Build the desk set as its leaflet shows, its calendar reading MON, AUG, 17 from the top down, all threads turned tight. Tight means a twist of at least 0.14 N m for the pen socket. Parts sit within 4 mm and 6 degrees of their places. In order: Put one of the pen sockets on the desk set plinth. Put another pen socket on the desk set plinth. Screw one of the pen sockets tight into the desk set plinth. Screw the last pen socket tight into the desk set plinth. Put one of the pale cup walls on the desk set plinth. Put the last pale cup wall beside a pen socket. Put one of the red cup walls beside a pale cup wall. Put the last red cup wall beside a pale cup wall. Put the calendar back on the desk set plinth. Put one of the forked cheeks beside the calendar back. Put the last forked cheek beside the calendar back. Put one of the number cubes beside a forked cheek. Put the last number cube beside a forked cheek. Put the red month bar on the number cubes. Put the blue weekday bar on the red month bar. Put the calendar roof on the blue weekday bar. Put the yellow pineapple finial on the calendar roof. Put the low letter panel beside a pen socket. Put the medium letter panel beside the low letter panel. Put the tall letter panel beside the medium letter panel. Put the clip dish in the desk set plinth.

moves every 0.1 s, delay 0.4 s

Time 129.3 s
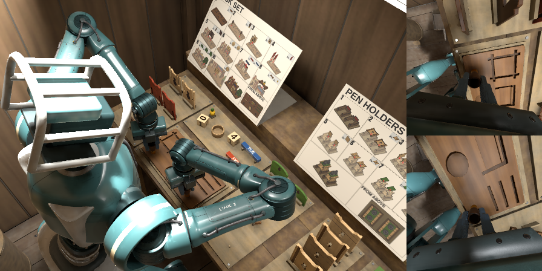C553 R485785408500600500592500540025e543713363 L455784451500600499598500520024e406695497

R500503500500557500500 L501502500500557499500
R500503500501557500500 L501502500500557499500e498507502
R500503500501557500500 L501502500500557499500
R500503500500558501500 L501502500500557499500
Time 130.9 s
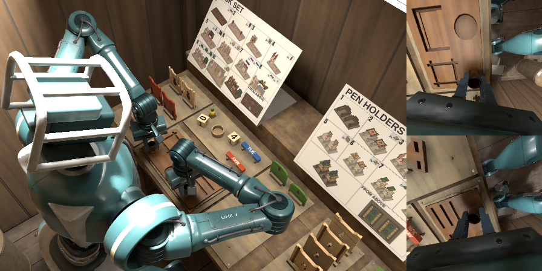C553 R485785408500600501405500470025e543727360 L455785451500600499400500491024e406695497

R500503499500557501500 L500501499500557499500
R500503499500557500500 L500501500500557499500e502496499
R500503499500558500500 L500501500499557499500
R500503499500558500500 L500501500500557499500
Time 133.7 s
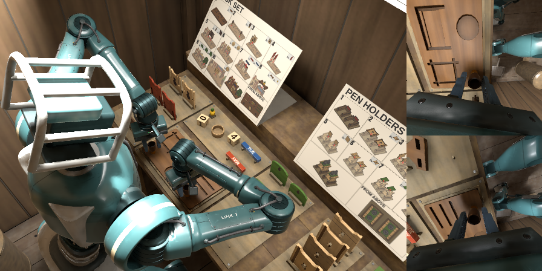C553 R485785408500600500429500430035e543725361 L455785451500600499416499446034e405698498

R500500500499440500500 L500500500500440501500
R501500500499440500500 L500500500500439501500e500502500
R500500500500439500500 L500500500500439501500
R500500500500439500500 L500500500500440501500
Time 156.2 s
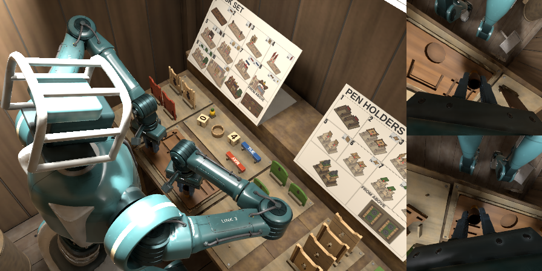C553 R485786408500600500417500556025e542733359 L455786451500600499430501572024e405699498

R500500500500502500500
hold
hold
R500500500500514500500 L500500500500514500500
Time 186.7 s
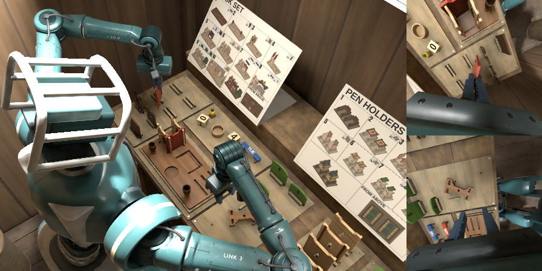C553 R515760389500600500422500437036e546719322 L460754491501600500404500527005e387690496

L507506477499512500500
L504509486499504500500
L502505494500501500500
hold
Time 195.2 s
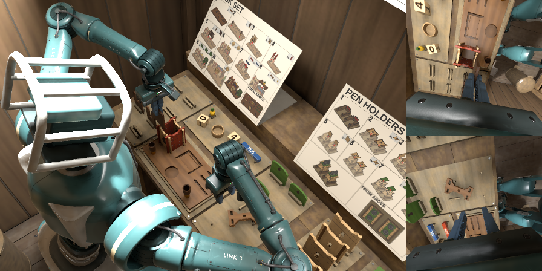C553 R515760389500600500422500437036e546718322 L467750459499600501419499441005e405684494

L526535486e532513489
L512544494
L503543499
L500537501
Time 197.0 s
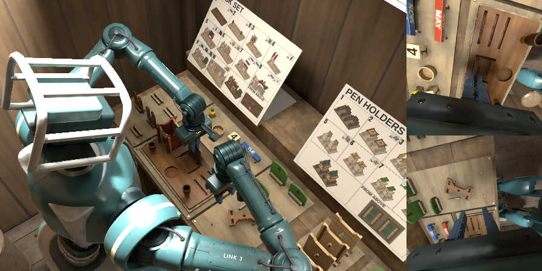C553 R515760389500600500422500437036e546718322 L492779446500600501419500441005e435698486

hold
hold
L500504500500500500519
hold
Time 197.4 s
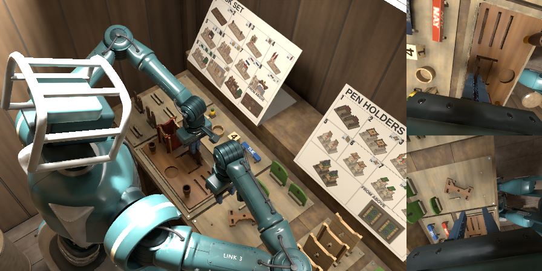C553 R515760389500600500422500437036e546718322 L492781446500600501419500441005e436699486

hold
hold
hold
hold
L500494500
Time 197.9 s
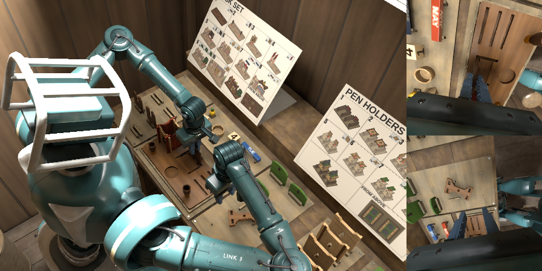C553 R515760389500600500422500437036e546719322 L492782446499600501419500441020e436699486

L500483500
L497473503
L491468509
L482471517e473482510
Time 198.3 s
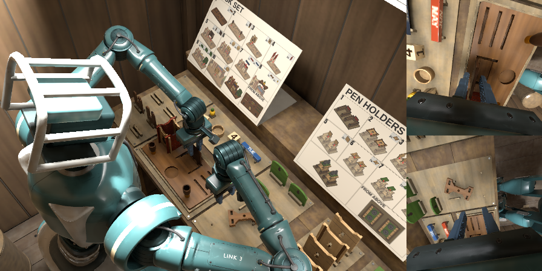C553 R515760389500600500422500437036e546718322 L492782446499600501419500441024e436699486

L473478528e462486515
L466485535e454493517
L464491537e451498516
L464496537e451501513
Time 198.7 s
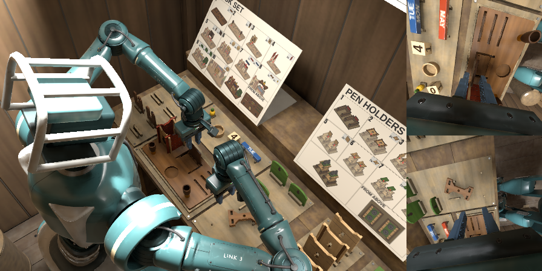C553 R515760389500600500422500437036e546718322 L490772447500600501419500441024e431694487

L464498537
L463502537
L464505537
L467509534
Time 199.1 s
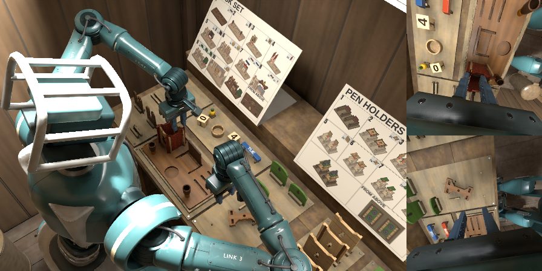C553 R515760389500600500422500437036e546718322 L475765463500600501419500441024e407690495

L473512528
L480515521
L488516513
L494513507
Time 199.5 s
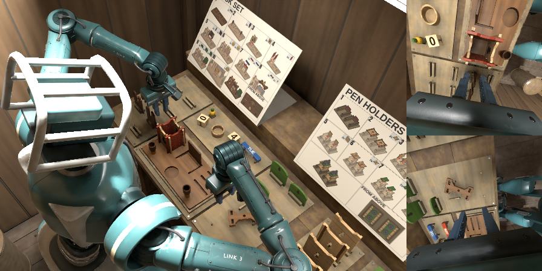C553 R515760389500600500422500437036e546718322 L459766479500600500419500441024e386695498

L497507502
hold
hold
hold
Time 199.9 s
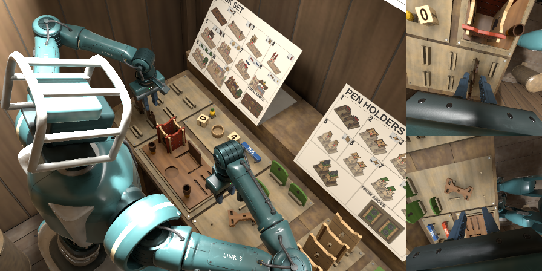C553 R515760389500600500422500437036e546718322 L451772487500600500419500441024e380700498

L500507500e502498500
L499515499500499499500
L499518499
L499519499
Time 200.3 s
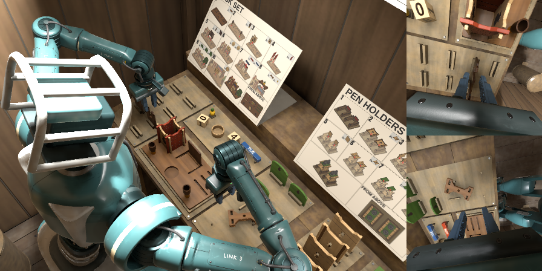C553 R515760389500600500422500437036e546718322 L451773487499600501419500441024e379700498

L500519500
L500518500
L500517500
L500515500
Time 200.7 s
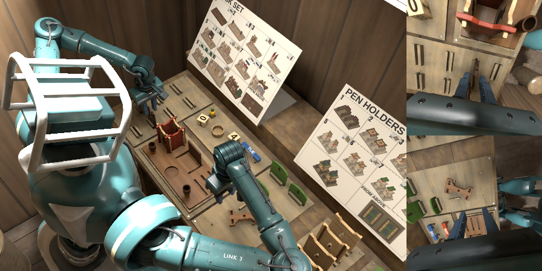C553 R515760389500600500422500437036e546719322 L451780487500600501420501440024e380701498

L499510500
hold
L500500500
hold
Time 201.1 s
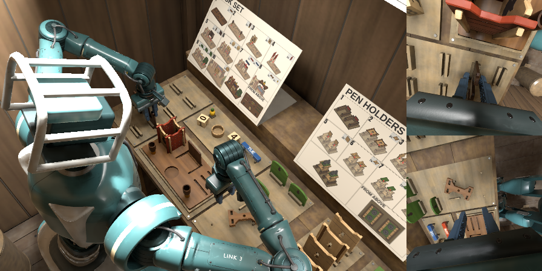C553 R515760389500600500422500437036e546719322 L451788487500600501420501440024e382704499

L500500500500500500476
L500500500
hold
hold
hold
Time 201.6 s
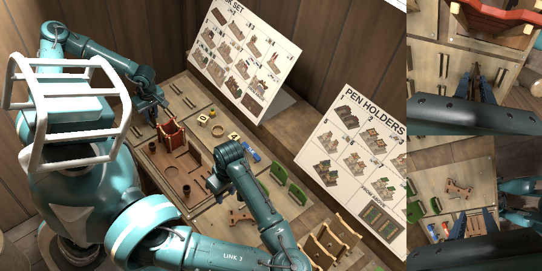C553 R515760389500600500422500437036e546719322 L451789487500600501420501440024e382705499

hold
L500498500
L500489500
L501477499
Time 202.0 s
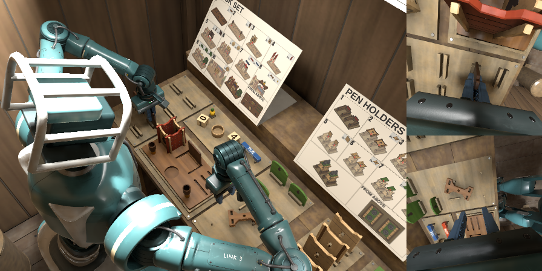C553 R515760389500600500422500437036e546719322 L451789487500600501420501440006e382705499

L503463497e497484497
L506454493500501500500
L512451485500505500500
L518454477499510501500
L524461470499520501500
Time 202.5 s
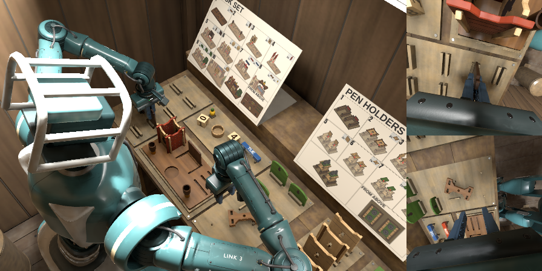C553 R515760389500600500422500437036e546718322 L451782486501600501420501440006e381701498

L528468465500530500500
L531476461500537500500e542481495
L533482459500540500500e547483492
L535489457499543500500e549489490
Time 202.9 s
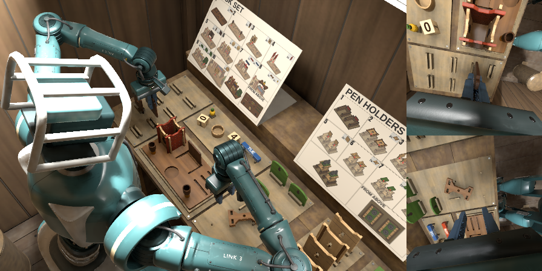C553 R515760389500600500422500437036e546718322 L457761479500600500414500450006e387693497

L535496456499544500500
L535502456499543500500
L534508456500541499500
L532517458500537499500e549509481
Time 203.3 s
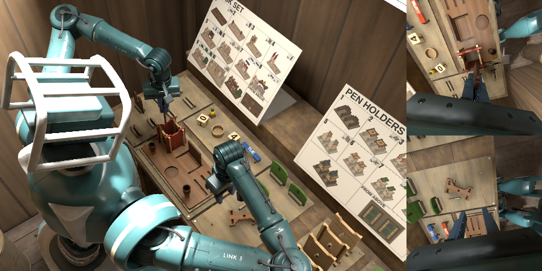C553 R515760389500600500422500437036e546718322 L469752464500600501400500496006e401687495

L529526463500532500500e545513480
L522538474500521500500e534519485
L513547486500510499500
L505546495499504499500
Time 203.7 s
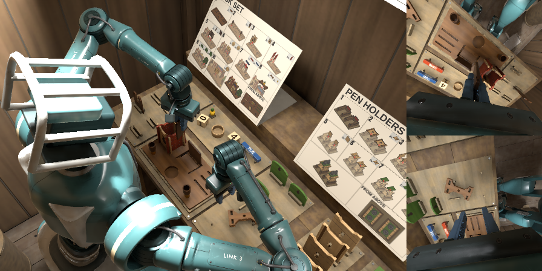C553 R515760389500600500422500437036e546718322 L485753443500600500422500562006e429688487

L501540499
L499531500
L500522500
L500512501
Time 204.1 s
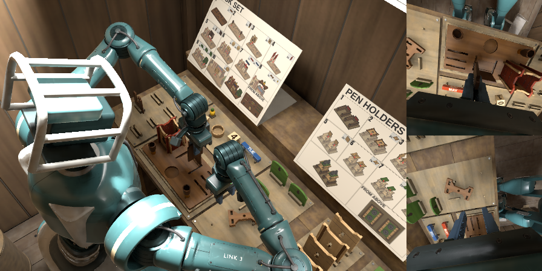C553 R515760389500600500422500437036e546719322 L493768433499600501441499580006e440695482

hold
hold
hold
L498502503501499500500
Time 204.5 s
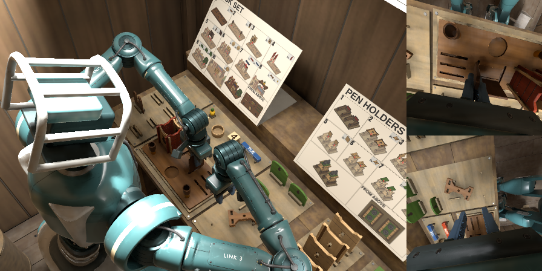C553 R515760389500600500422500437036e546718322 L493782433500600500441500581006e443703482

L496504505
L497506504500499500500
L499508501
L500509500
L500510500
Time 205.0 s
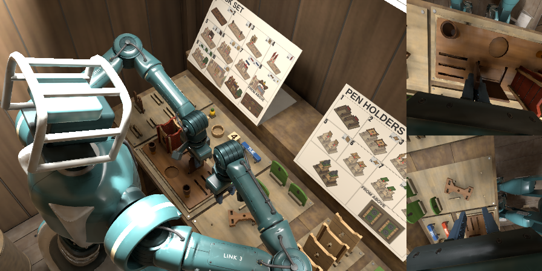C553 R515760389500600500422500437036e546718322 L493783434500600501441499581006e442703482

L500511500
hold
hold
hold
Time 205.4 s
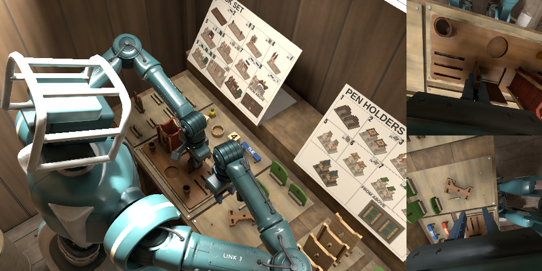C553 R515760389500600500422500437036e546718322 L492785434500600501440499580006e442704483

L500501500500500500518
hold
hold
hold
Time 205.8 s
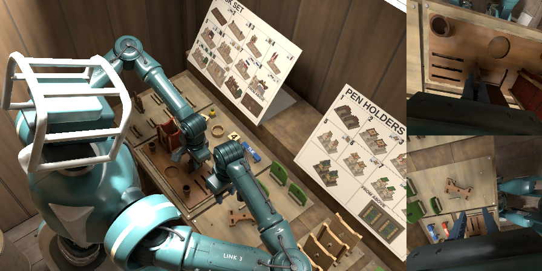C553 R515760389500600500422500437036e546718322 L492787434500600501440500580006e442706483

L500497500
L500487500
L500476500
L500470500
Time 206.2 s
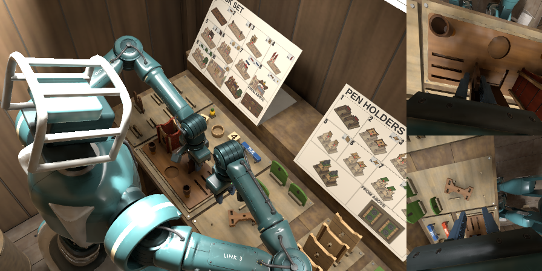C553 R515760389500600500422500437036e546718322 L492788434500600501440500580024e442706482

L499468502500499500500e493479501
L491470512500495500500
L481474524500490500500
L473481535500483500500
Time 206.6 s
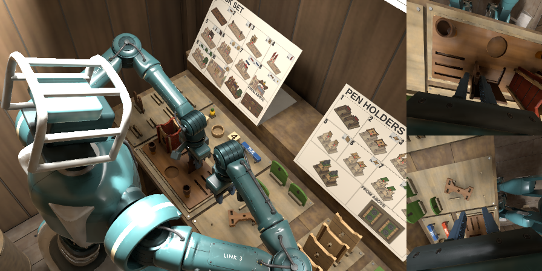C553 R515760389500600500422500437036e546718322 L492781434500600501440500580024e440701483

L469488540500476501500
L467494543500472501500
L466497543500469500500e449497516
L466499544500467500500e447499513
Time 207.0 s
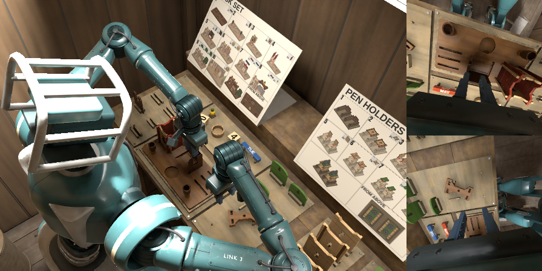C553 R515760389500600500422500437036e546719322 L487768441501600501432500573024e429694489

L466500543500466500500e449502509
L467501543500465501500
L467502543500465501500
L467503544501466500500
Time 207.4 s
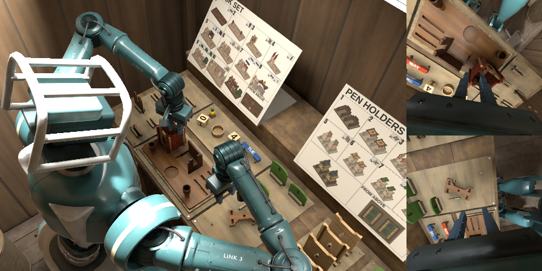C553 R515760389500600500422500437036e546718322 L473766460501600500408501538024e406693496

L467504544501468500500
L467505543501471501500
L468506541501474501500
L472507536500480500500e472509493
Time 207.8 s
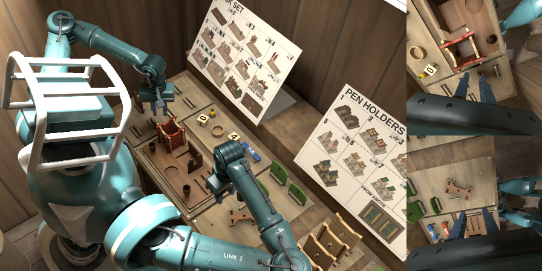C553 R515760389500600500422500437036e546718322 L458766478500600500401500487024e385697498

L477507530500487500500e477505493
L483508522501494500500
L488509515
L494506508
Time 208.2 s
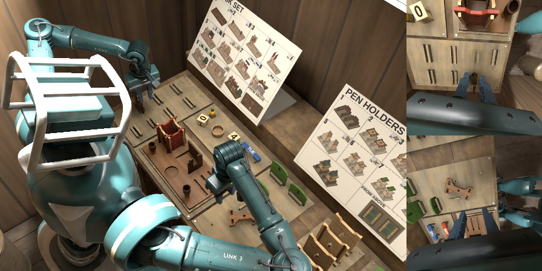C553 R515760389500600500422500437036e546718322 L444769496500600501415500447024e369702495

hold
hold
hold
L499507499500499501500
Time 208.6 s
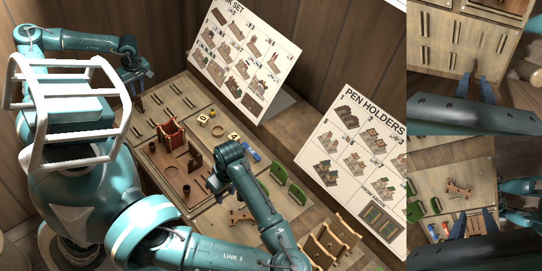C553 R515760389500600500422500437036e546719322 L437772505500600501420501441024e364704494

L499515498
L499519499
L500519500
L500518500
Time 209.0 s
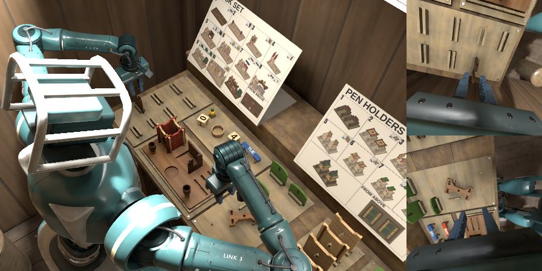C553 R515760389500600500422500437036e546719322 L437773505500600501420501441024e364704494

L500518500
L500517500
L500515500
L499510500e501508501
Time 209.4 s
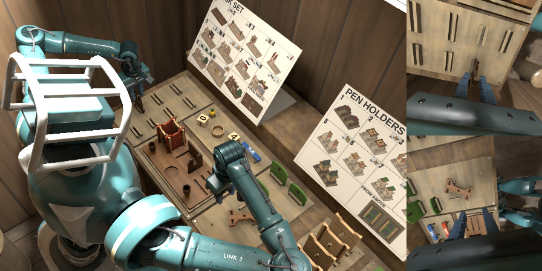C553 R515760389500600500422500437036e546719322 L437781505499600501420500440024e366706495

Le499506500
hold
hold
R500500500500500500509 L500499500499500500476
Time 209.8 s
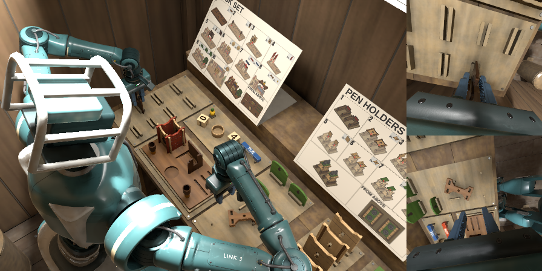C553 R515760389500600500422500437036e546718322 L437787505499600501420500440024e367708495

hold
L500500500
hold
hold
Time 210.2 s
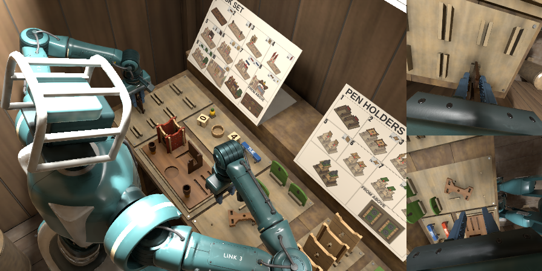C553 R515760389500600500422500437036e546718322 L437788505499600501420500440024e367709495

hold
R501500503 L500499499
R503504515 L500490499500500500500
R505508530 L501478498500501500500
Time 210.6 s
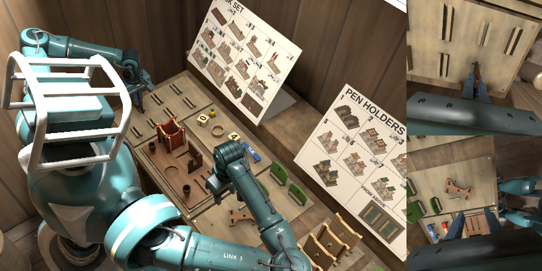C553 R515760389500600500422500437045e546718322 L437788505499600500420500440006e367709495

R506512543 L507467492500505500500
R507514550 L514461483500511500500
R508515553 L522463474500519500500
R508516553501500499500 L526468468499525500500e524482505
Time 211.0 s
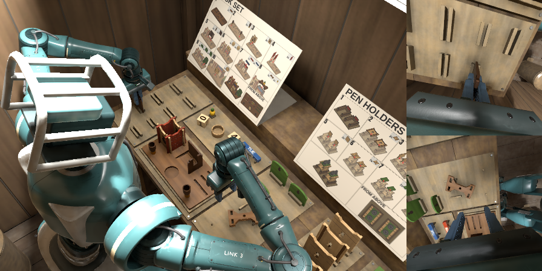C553 R516761394500600500422500437045e547719325 L437785505500600501420500440006e366708495

R507516553e492504546 L529473464499529501500
R508517553e490503543 L531476462500532500500
R509517554 L532479460499534500500
R508518553 L532482460499534500500
